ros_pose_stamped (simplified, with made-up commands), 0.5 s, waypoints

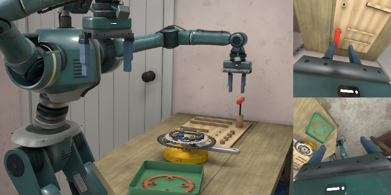R 436 -400 1205, 0 1 -100, -39 -92 0, 110. L 538 485 1024, 1 2 -100, -100 0 -1, 40. Base. Camera 945 -1261 1339, -42 89 -20, 90 43 1
right_pose: {position: {x: 0.4360, y: -0.4002, z: 1.2054}, orientation: {x: -0.980, y: 0.197, z: 0.003, w: 0.003}}
right_gripper: {position: 0.1100}
left_pose: {position: {x: 0.5377, y: 0.4850, z: 1.0236}, orientation: {x: -0.706, y: 0.709, z: 0.003, w: 0.009}}
left_gripper: {position: 0.0398}
base: {forward: 0.0000, left: 0.0000, turn_left: 0.000}

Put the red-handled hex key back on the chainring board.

right_pose: {position: {x: 0.4358, y: -0.4000, z: 1.2057}, orientation: {x: -0.980, y: 0.197, z: 0.003, w: 0.003}}
left_pose: {position: {x: 0.4629, y: 0.4852, z: 1.0441}, orientation: {x: -0.706, y: 0.709, z: 0.003, w: 0.008}}
left_gripper: {position: 0.0898}
